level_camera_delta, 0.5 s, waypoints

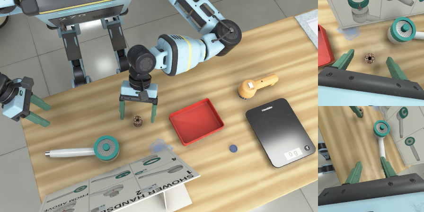R -308 858 337, 55 82 -16, 17 -29 -94, 52. L -34 941 367, -6 83 -55, -100 -1 10, 90. Base. Camera 997, 4 92 40, 100 -4 0

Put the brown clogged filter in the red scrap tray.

R500500500 L501532500500500500462
